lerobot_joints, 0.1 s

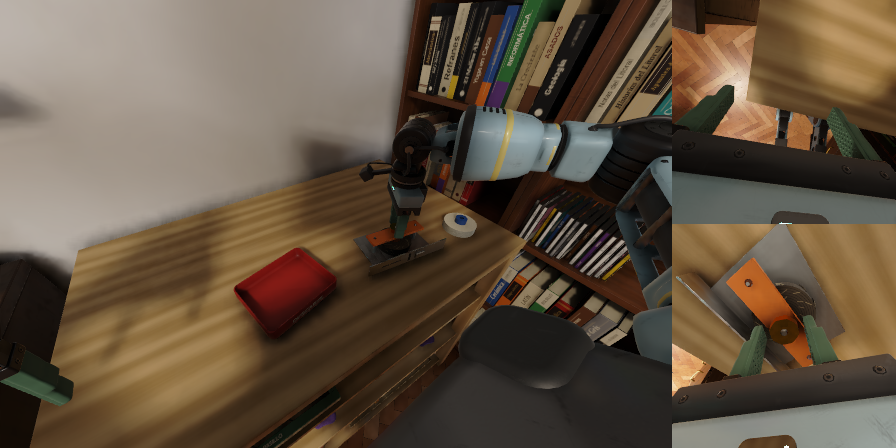R joints 143 69 -114 101 -84 83 153, 500 -429 65, 1 0 -100, 83 -55 0, 44. L joints 135 47 -86 118 -77 97 -107, 441 193 159, 0 0 -100, 0 -100 0, 110. Torso joints 314. Base. Head -35 40. Camera 213 -49 445, 63 -44 -64, -57 -82 0
{"right_j1.pos": 142.9, "right_j2.pos": 69.4, "right_j3.pos": -113.8, "right_j4.pos": 100.7, "right_j5.pos": -84.4, "right_j6.pos": 83.4, "right_j7.pos": 153.0, "right_grip.pos": 40, "left_j1.pos": 135.2, "left_j2.pos": 47.0, "left_j3.pos": -86.1, "left_j4.pos": 118.5, "left_j5.pos": -76.5, "left_j6.pos": 97.2, "left_j7.pos": -107.3, "left_grip.pos": 100, "t1.pos": 314.2, "forward.pos": 0.0, "left.pos": 0.0, "turn_left.pos": 0.0, "pan.pos": -35.0, "tilt.pos": 39.5}

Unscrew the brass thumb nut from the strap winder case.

{"right_j1.pos": 142.6, "right_j2.pos": 69.6, "right_j3.pos": -113.8, "right_j4.pos": 100.8, "right_j5.pos": -84.5, "right_j6.pos": 82.8, "right_j7.pos": 152.8, "right_grip.pos": 40, "left_j1.pos": 135.2, "left_j2.pos": 47.0, "left_j3.pos": -86.1, "left_j4.pos": 118.4, "left_j5.pos": -76.5, "left_j6.pos": 97.2, "left_j7.pos": -107.3, "left_grip.pos": 100, "t1.pos": 314.2, "forward.pos": 0.1, "left.pos": -0.3, "turn_left.pos": 0.0, "pan.pos": -34.9, "tilt.pos": 39.6}
